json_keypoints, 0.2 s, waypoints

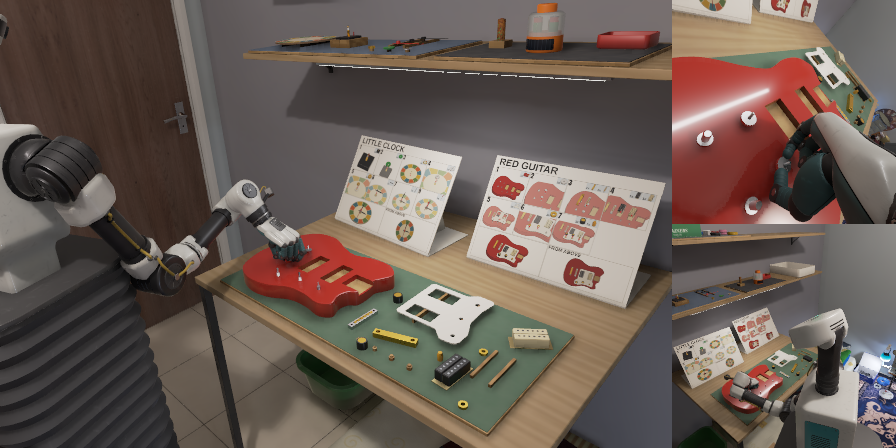R 495 -314 833, 1 0 -100, 6 -100 0, 6, tips 18 31 107, 18 60 108, 6 45 62, -10 43 56, -22 42 51. Base. Camera -557 -1007 1504, 81 42 -41, 42 -90 -8
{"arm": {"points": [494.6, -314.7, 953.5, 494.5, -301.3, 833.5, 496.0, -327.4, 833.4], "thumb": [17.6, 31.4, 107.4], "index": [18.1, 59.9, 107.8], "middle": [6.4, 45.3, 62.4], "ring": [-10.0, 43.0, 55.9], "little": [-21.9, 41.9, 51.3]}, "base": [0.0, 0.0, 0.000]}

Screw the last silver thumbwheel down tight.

{"arm": {"points": [495.9, -312.6, 954.5, 497.0, -300.8, 834.4, 494.5, -325.7, 834.6], "thumb": [17.7, 30.4, 107.4], "index": [18.1, 60.9, 107.8], "middle": [6.4, 44.5, 62.8], "ring": [-10.1, 43.3, 55.7], "little": [-21.3, 41.0, 52.0]}, "base": [-0.1, 0.0, 0.000]}
